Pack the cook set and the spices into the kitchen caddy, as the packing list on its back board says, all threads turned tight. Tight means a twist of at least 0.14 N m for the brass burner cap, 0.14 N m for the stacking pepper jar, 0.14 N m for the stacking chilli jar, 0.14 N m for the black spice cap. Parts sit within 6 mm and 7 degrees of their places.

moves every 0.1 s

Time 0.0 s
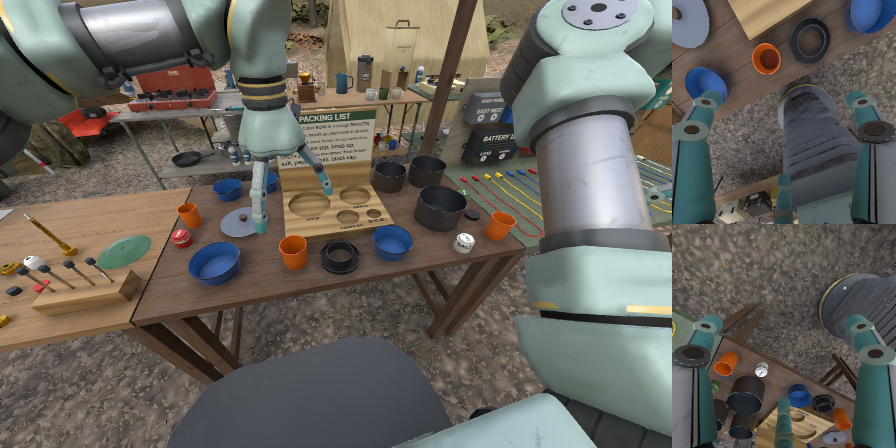C542 R629562309500600500403500475142t500418647i571541647m429541647e562509327 L477560336500600500597500526142t500582647i571459647m429459647e419513297 E485542

R499498499t500501500i499500500m501500500 L499499498t500499500i499501500m501501500
R497499503t500509500i492496500m508496500 L495499496500499500500t500491500i492505500m508505500
R494500510500499500500t500512500i490494500m510494500 L489499492500498500500t500488500i490506500m510506500
R489504521500498500500t500511500i491494500m509494500 L479500487500495500500t500489500i490505500m510505500
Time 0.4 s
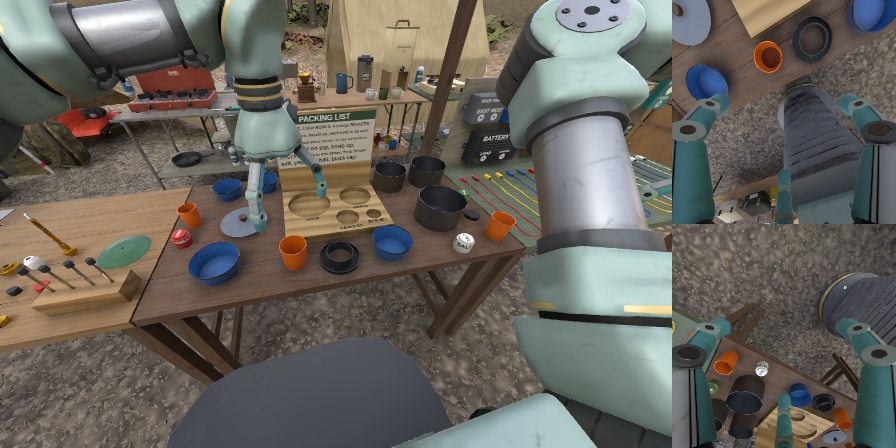C542 R628562311500600500403500474127t500429647i562536647m438536647e561510327 L475561335500600500596500527127t500572647i562464647m438464647e417514297 E485542

R484508531500497500500t500507499i491495499m509495499 L469501481500492500500t500492500i491505500m509505500
R480514540500496500500t500506500i491495500m509495500 L459502475500488500500t500494500i490505500m510505500
R477519547500494500500t500505500i491495500m509495500 L451504470500484500500t500495500i490506500m509506500
R476524549501493500500t500506500i490494500m510494500 L446505467500480500500t500494500i491506500m509506500
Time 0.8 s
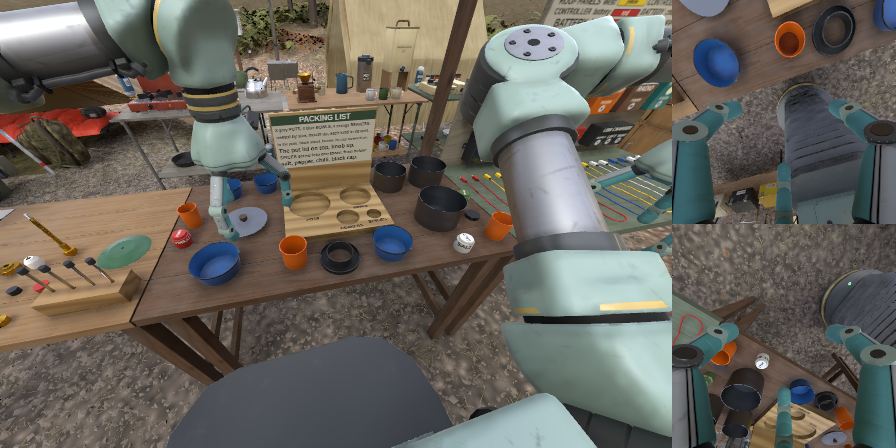C542 R622567325500600499405500469105t500436647i551530647m449530647e554516331 L461562327500600500591500541104t500563647i550471647m449471647e405515291 E485542

R476527550501492500500t500507500i490494500m510494500 L444507465500477500500t500493500i490506500m510506500
R476529548501492500500t500508500i490494500m510494500 L443507464500475500500t500492500i490506500m510505500
R477531547500492500500t500508500i490494500m510494500 L443508464500474500500t500492500i490506500m510505500
R478532546501492500500t500508500i490494500m510494500 L443509464499474500500t500492500i490506500m510506500
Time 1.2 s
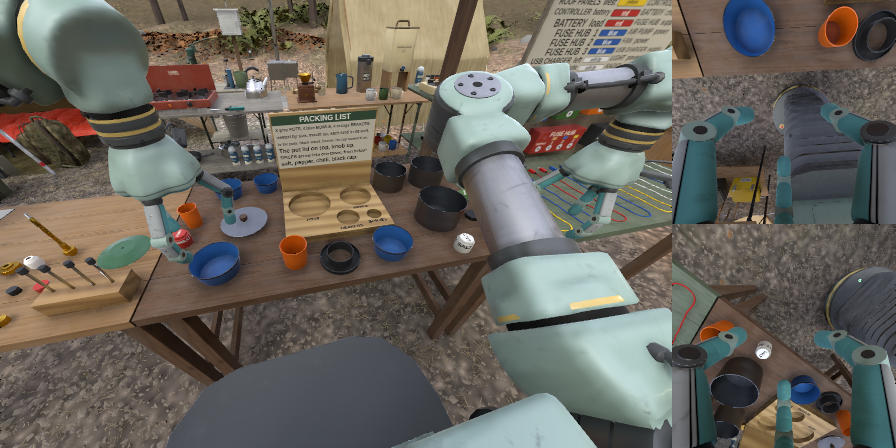C542 R614578342500600499408500460079t500446647i539522647m461522647e546527336 L442565315500600501575500566080t500554647i539478647m461477647e386519279 E485542

R478534545501492500500t500508500i496497500m504497500 L443509464499473500500t500492500i489506500m510506500
R479536544501492500500t500509500i496498500m504498500 L443510465499473500500t500491500i489506500m511506500
R480539542500492500500t500507500i499500500m501500500 L443511465500474500500t500489500i490506500m510506500
R481542540500492500500t500507499i487493497m513493497 L444512465500476501500t500488500i495503500m505503500
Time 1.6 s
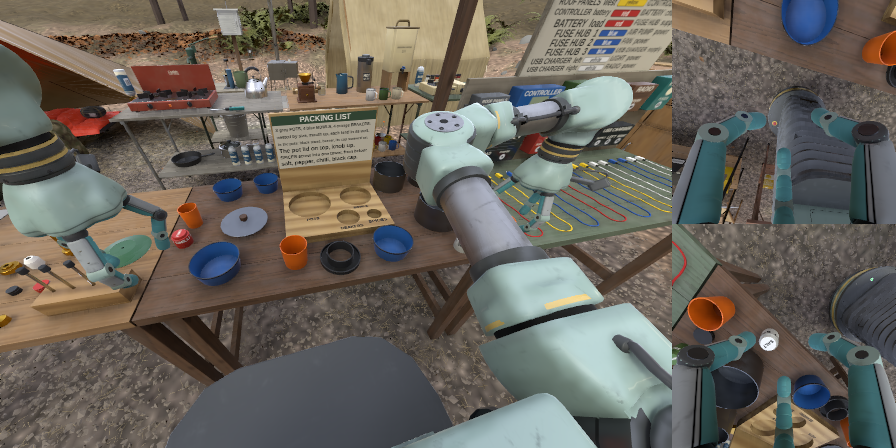C542 R607591358500600499413500451066t500456647i534520647m466520647e541540338 L422569303501600500551500586053t500541647i527485647m473484647e371525262 E485542

R482545538501492500500t500503500i499499500m501499500 L445513466500478501500t500487500i497502500m504502500
R484546533501493500500t500507499i493496498m507496498 L450513468500481501500t500497499i497501499m503502499
R488544527501495500500t500502500i505503501m495503501 L457513472500485500500t500492497i487507495m513508495
R491538519501496500500 L466511478499489500500t500495500i499500500m501501500
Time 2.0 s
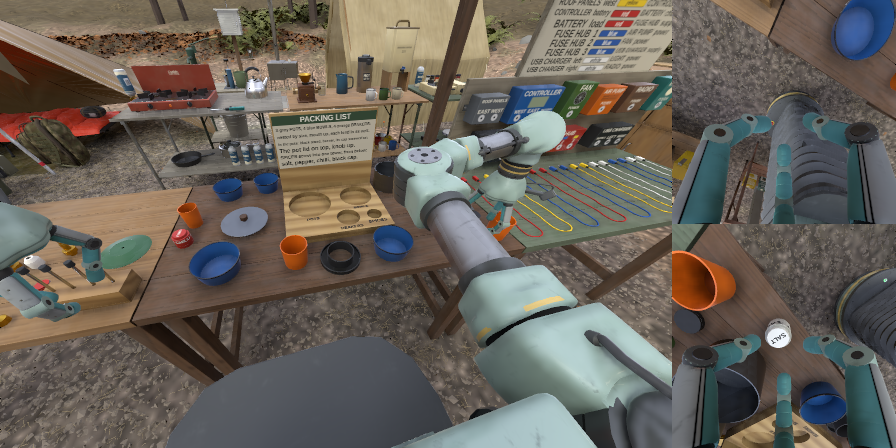C542 R603605368500600499416500445054t500462646i529517646m471517646e539554340 L407573294500600501533499595039t500533646i521487646m478487646e362532243 E485542

R495530512 L475509484499493500500t500491498i492505497m508505497
R497519506 L485506490t500484495i485509492m516509492
R499509503 Lt500500501i505497502m495497502
L498500497t500506503
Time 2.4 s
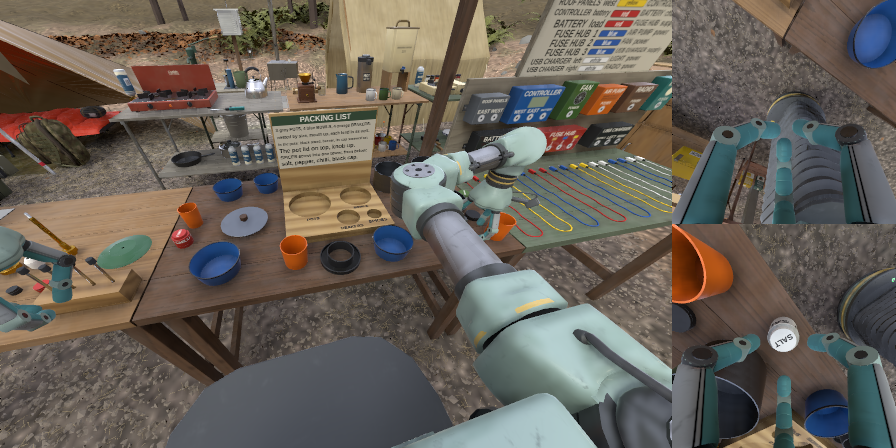C542 R601613372500600500418500443061t500461646i533519647m467519647e539561340 L400576290501600500527500596015t500520643i512493642m489494642e359535236 E485542

Li513493505
R501499499 Lt500503501
Li502499500m498499500
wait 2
R501498498 L502498499
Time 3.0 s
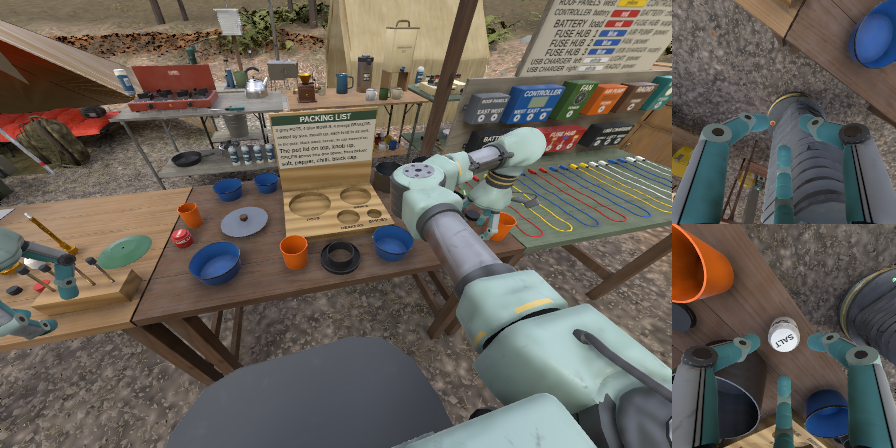C542 R601614372500600500418500443061t500461646i533519647m467519647e539562340 L400576290500600500527500596040t500528647i524486647m476486647e359536236 E485542

R502498498 L502497499
hold
hold
hold
R500500499
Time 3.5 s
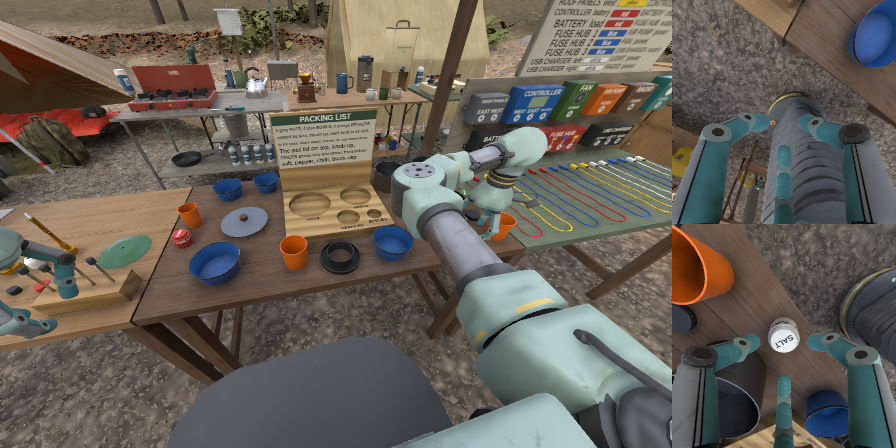C542 R601613372500600500417500444061t500461646i533519647m466519647e539561340 L400575290500600500527500596040t500528647i524486647m476486647e359535236 E485542

R500505499500499500500
R500512499
R501520499499499501500
R501526499
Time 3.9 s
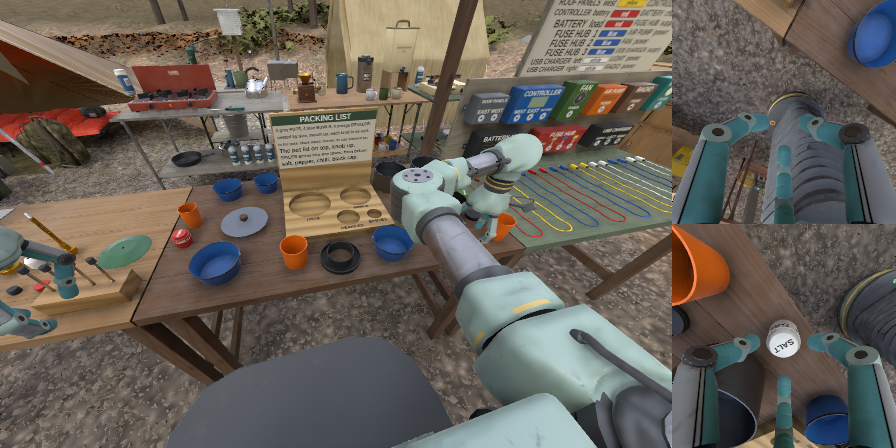C542 R601618372500600500418500443061t500461646i533519647m466519647e539564340 L400575290500600500527500596040t500528647i524486647m476486647e359535236 E485542

R501526499e503526497
R500523499
R500517499
R500512499
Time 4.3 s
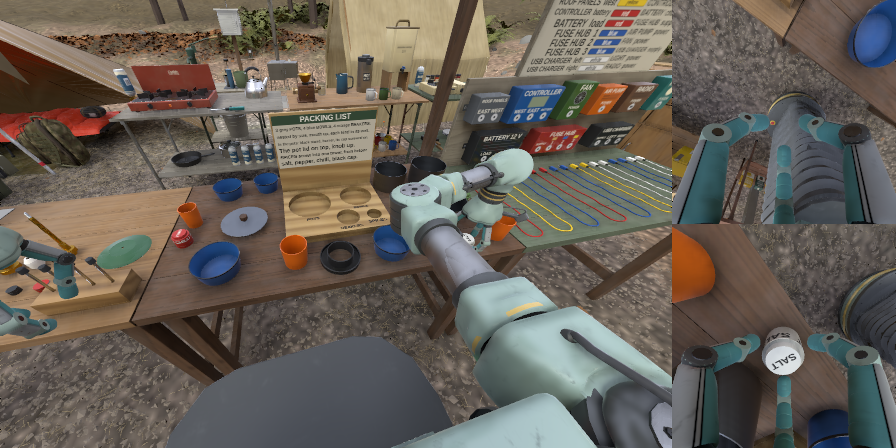C542 R601625371499600499418499443061t500461646i533519647m466519647e540571339 L400575290500600500527500596040t500528647i524486647m476486647e359535236 E485542

R501506499
hold
hold
Rt500503500i496498500m504498500
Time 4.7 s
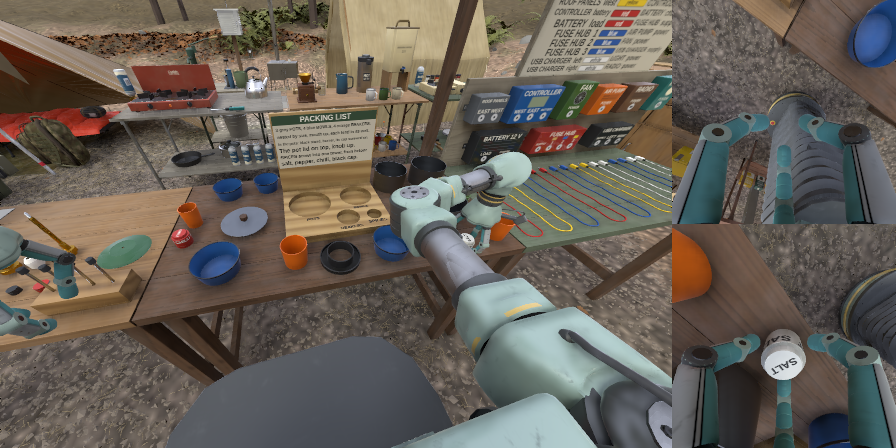C542 R601627371499600499418499443061t500461646i533519647m467519647e540573338 L400575290500600500527500596040t500528647i524486647m476486647e359535236 E485542

Rt500511500i490494500m510494500
Rt500511500i490494500m510494500
Rt500511500i491495500m509495500
Rt500501499i497498498m503498498
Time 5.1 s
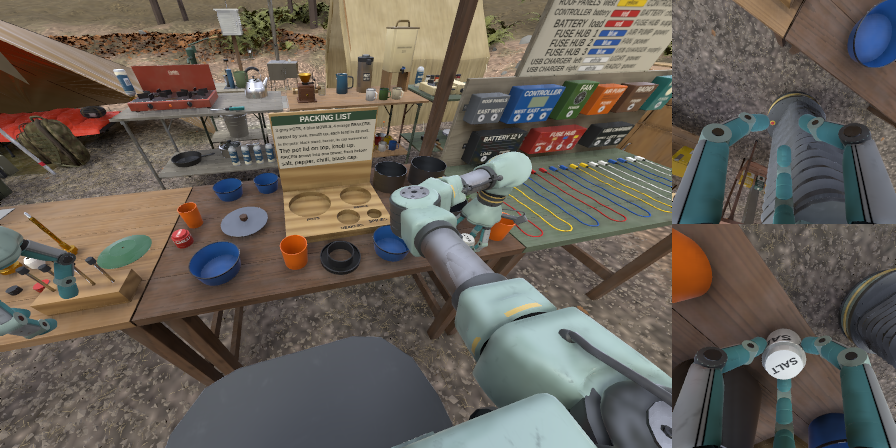C542 R601627371499600499418499443046t500469647i527516648m473516648e540573338 L400575290500600500527500596040t500528647i524486647m476486647e359535236 E485542

Rt500503497i493496496m507495496
Rt500507497i489493495m511493495
Ri490495496m510494496
Ri491495497
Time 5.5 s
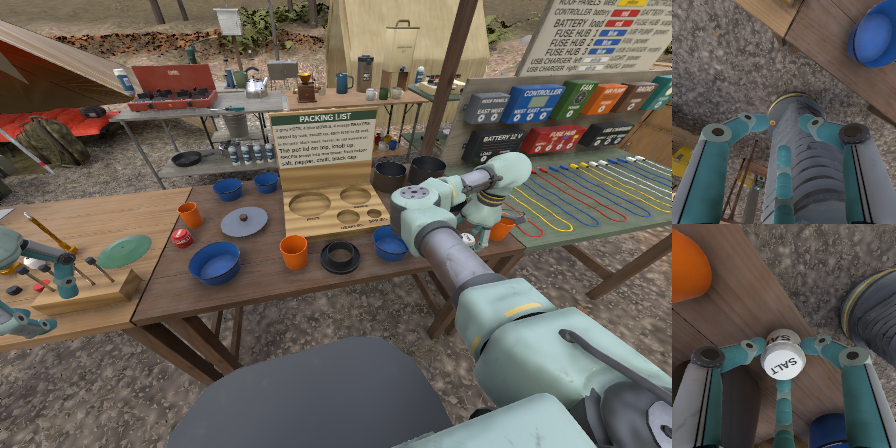C542 R601627371499600499418499443045t500469646i526515646m474515646e540573338 L400575290500600500527500596040t500528647i524486647m476486647e359535236 E485542

hold
hold
R500493499
R500486499
R498474500
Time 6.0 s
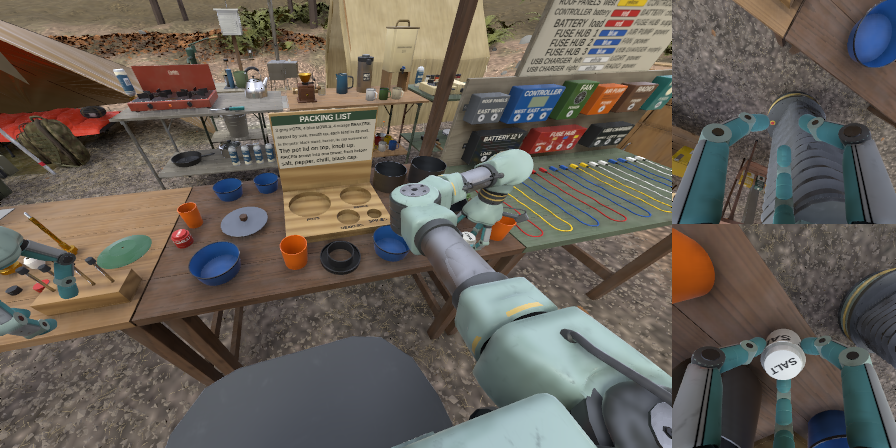C542 R601625371499600499418499443045t500469646i526515646m474515646e540572339 L400575290500600500527500596040t500528647i524486647m476486647e359535236 E485542

R495465501
R488455505
R479450510500501500500
R468450516
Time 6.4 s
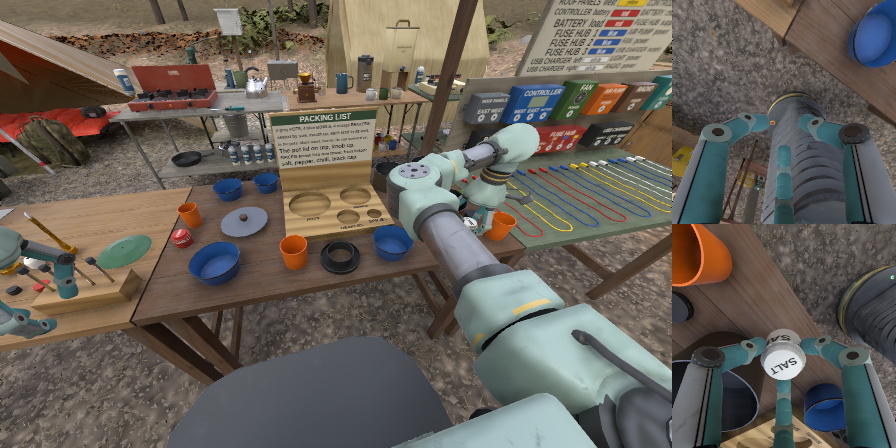C542 R596610374499600499418499443044t500469646i526515646m474515646e537561339 L400575290500600500527500596040t500528647i524486647m476486647e359535236 E485542

R459455520500501500500
R452464523500501500500
R449471525
R446479526500501500500
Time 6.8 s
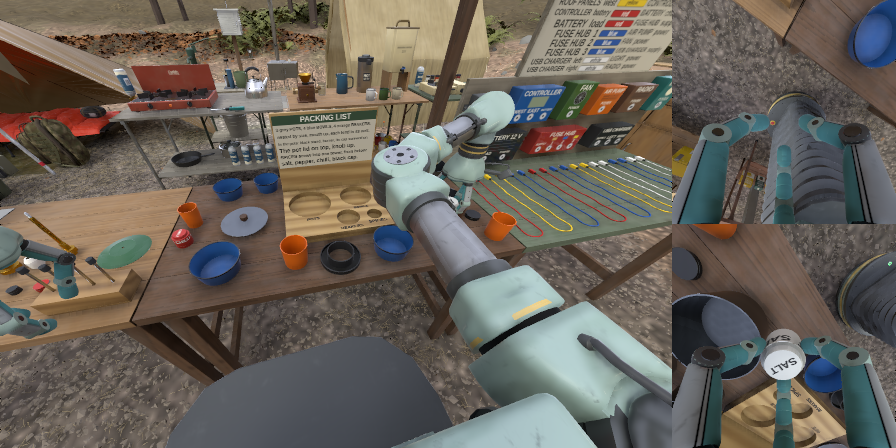C542 R582599381500600499417499444044t500469646i526515646m474515646e529553338 L400575290500600500527500596040t500528647i524486647m476486647e359535236 E485542

R444485527501502500500
R443493527
R443499528
R443506528500501500500
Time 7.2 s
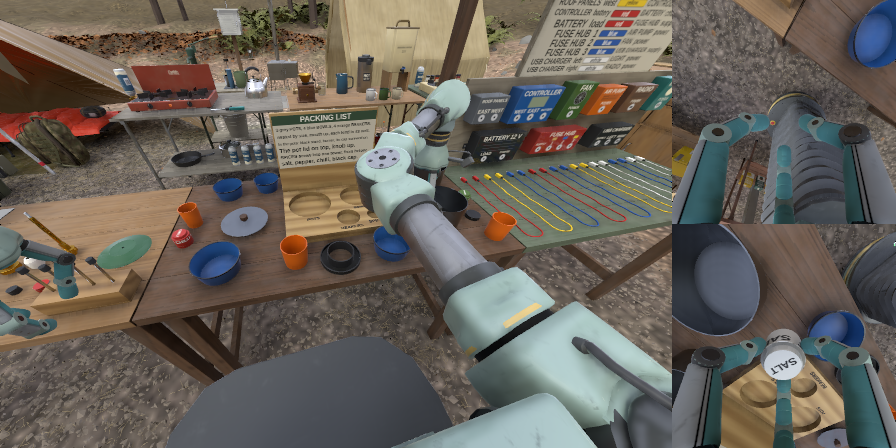C542 R560596392500600500416500445044t500469646i526515646m474515646e522553336 L400575290500600500527500596040t500528647i524486647m476486647e360535236 E485542

R444513528
R447522525501501500500
R452529523
R461534518501501501500
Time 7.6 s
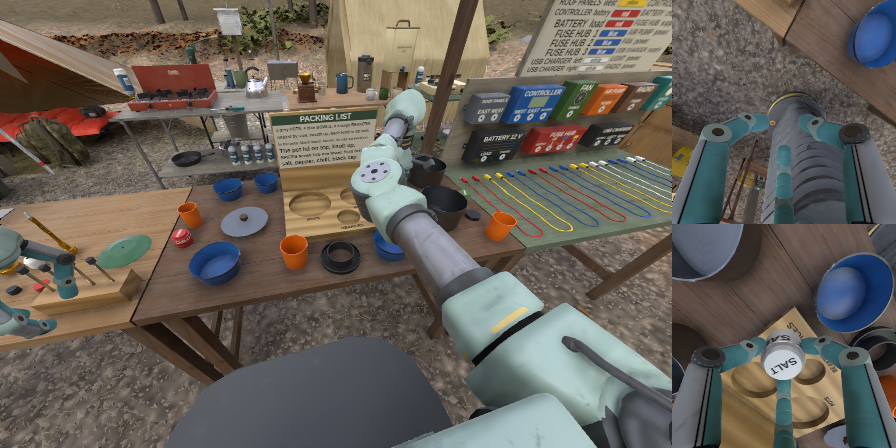C542 R542604401501600500416501446044t500469646i526515646m474515646e521558335 L400575290500600500527500596040t500528647i524486647m476486647e360535236 E485542

R471536514
R482532509
R490524505
R497513501
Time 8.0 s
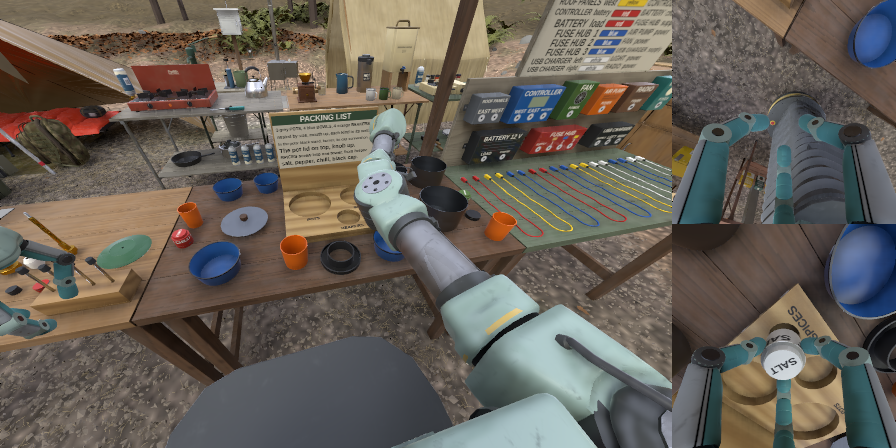C542 R535614405500600500415500447044t500469646i526515646m474515646e524564336 L400575290500600500527500596040t500528647i524486647m476486647e360535235 E485542

R500505499
hold
R501499498
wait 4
R502498498
hold
hold
R502505497
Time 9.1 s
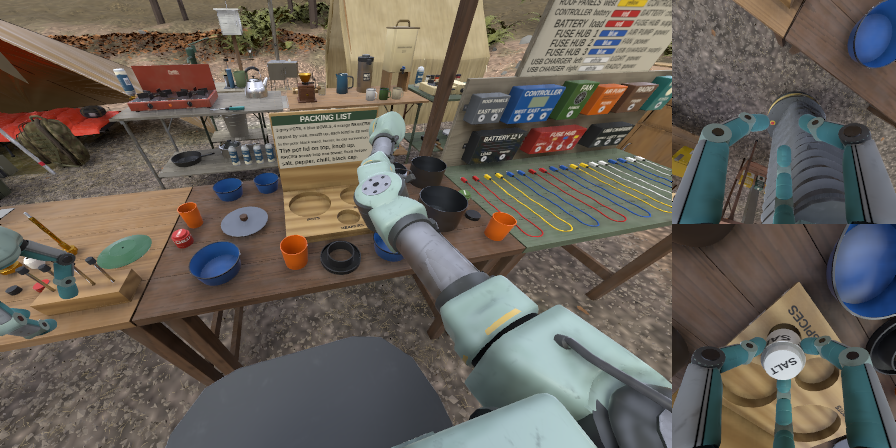C542 R535616405500600500415500447044t500469646i526515646m474515646e524565336 L400575290500600500527500596040t500528647i524486647m476486647e360535236 E485542

R502513496t500508497i492494497
R501519496
R501519497
R501516497
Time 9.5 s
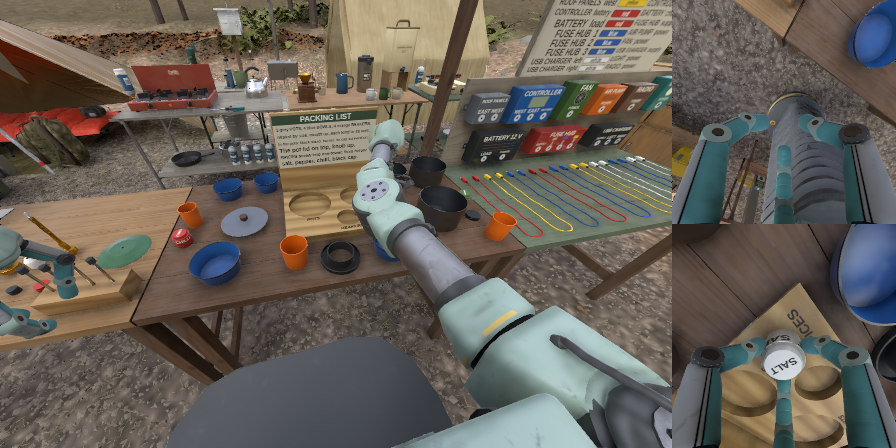C542 R535621404500600500415500447044t500469646i526514646m474515646e523568335 L400575290500600500527500596040t500528647i524486647m476486647e360535236 E485542

R502511498
R502505498
hold
hold
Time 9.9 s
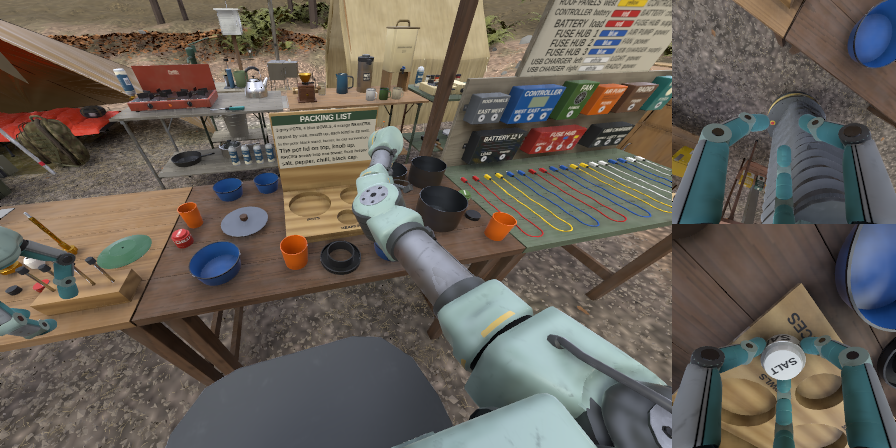C542 R535624404500600500415500447044t500469646i526514646m474515646e523570335 L400575290500600500527500596040t500528647i524486647m476486647e360535236 E485542

R501499498
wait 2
Rt500504499i496497499m504497499
Rt500501500i499500500m500500501
Rt500499500i501501500m499501500
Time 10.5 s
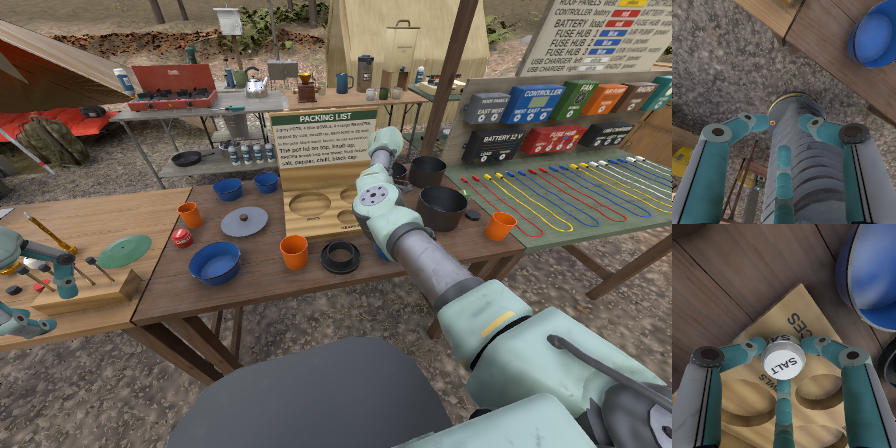C542 R535625404500600500415500447046t500468646i527515646m473515647e523570335 L400575290500600500527500596040t500528647i524486647m476486647e360535236 E485542

Rt500497500i502501500m498501500
Rt500496500i503501500m497502500
Rm498501500
Rt500499500i503502500m497502500
Rt500499500
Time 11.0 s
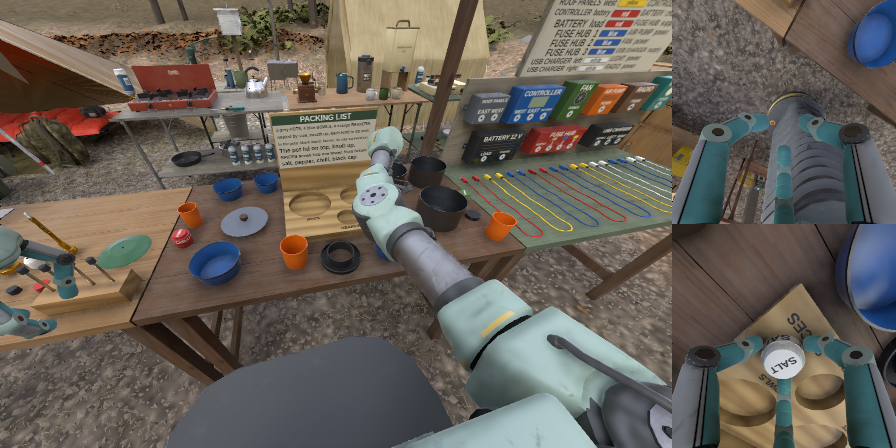C542 R535625404500600500415500447054t500464646i530517647m469518647e523570335 L400575290500600500527500596040t500528647i524486647m476486647e360535236 E485542

hold
Ri501501500
R502494498
R502487498
R501476498
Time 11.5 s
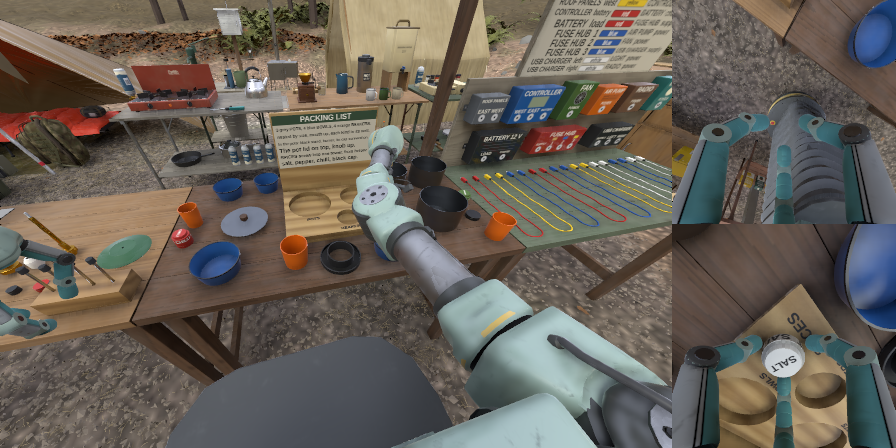C542 R535623404500600500415500447057t500463646i532518647m468518647e523569335 L400575290500600500527500596040t500528647i524486647m476486647e360535236 E485542

R501465498
R501454499
R501446499
R502443498499500500500
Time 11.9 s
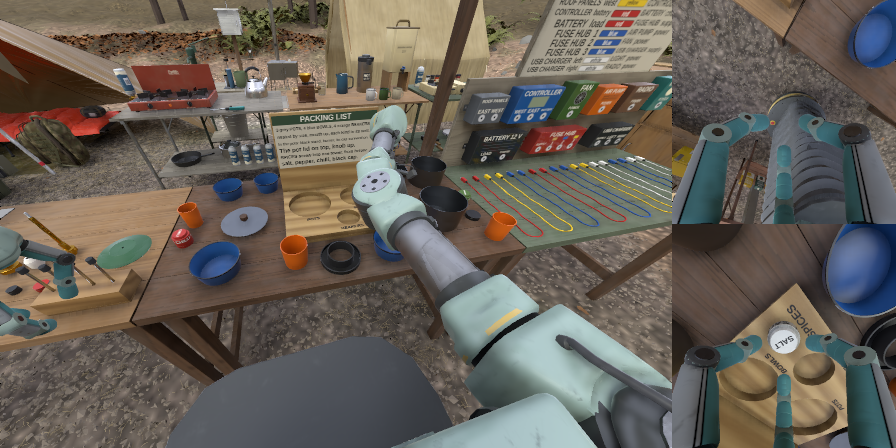C542 R535612405500600500415500447057t500463646i532518647m468518647e523561336 L400575290500600500527500596040t500528647i524486647m476486647e360535236 E485542

R502446498
R502455498
R501466498
R501478498
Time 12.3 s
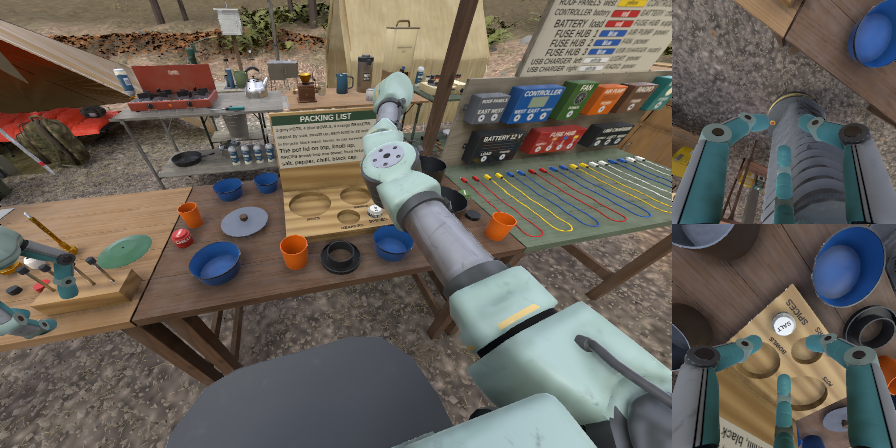C542 R535594405500600499415500447057t500463646i532518647m468518647e526550337 L400575290500600500527500596040t500528647i524486647m476486647e360535236 E485542

R501488498
hold
hold
hold
R502498497
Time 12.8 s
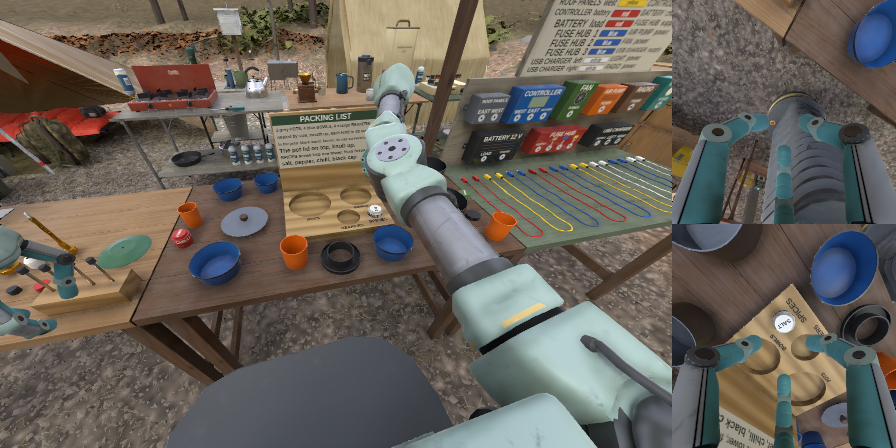C542 R535591405500600499415500447057t500463646i532518647m468518647e527548337 L400575290500600500527500596040t500528647i524486647m476486647e360535236 E485542

R502496497e502497501 L501496499e500499503
R501492497e503493501 L501491499e500494503
R501486498e503487501 L501485499e500488503
R501480498e503481501 L502479499e500481502
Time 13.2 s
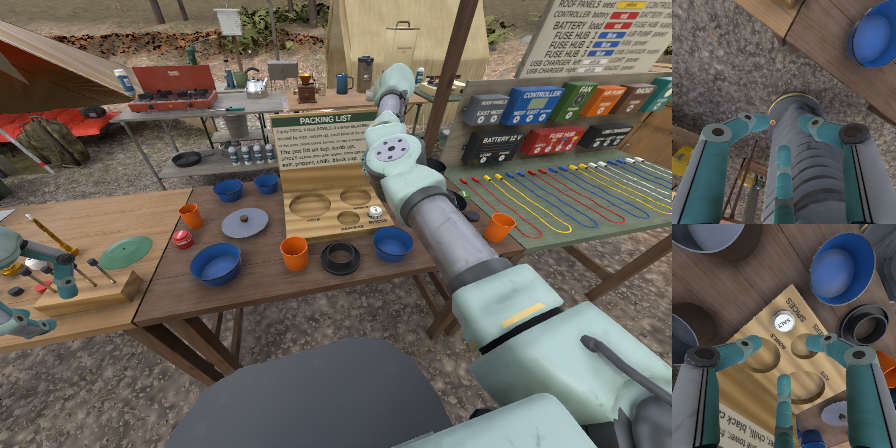C542 R535591405500600499415500447057t500463646i532518647m468518647e527548337 L400575290500600500527500596040t500528647i524486647m476486647e360536236 E485542

R502474497e503475501 L502474499e500475502
R502469497e504471501 L502469499e501471502
R501466497e506468501 L501466499e501470503
R501468497e506470501 L501467499e501471503
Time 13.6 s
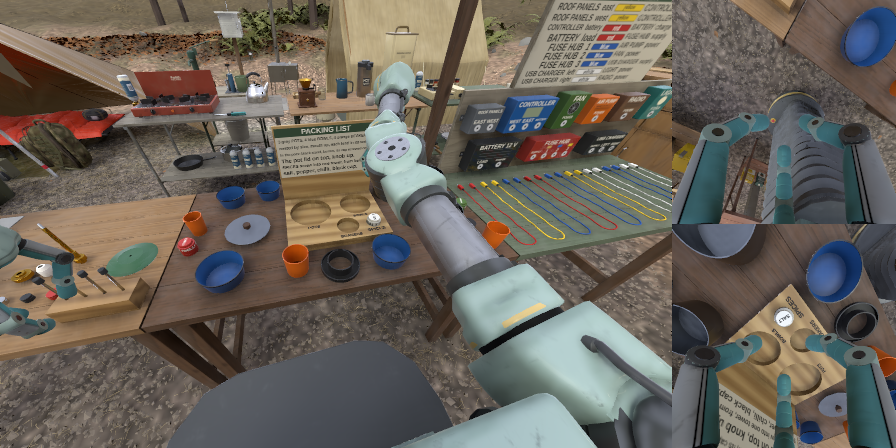C542 R535590405500600499415500447057t500463646i532518647m468518647e527548337 L400574290500600500527500596040t500528647i524486647m476486647e360535236 E485542

R501471497e505472501 L501470499e501473503
R502475497e504476501 L502474499e501475503
R502475498e504476501 L502476499e500476503
R502474498e504475501 L502474499e500475503
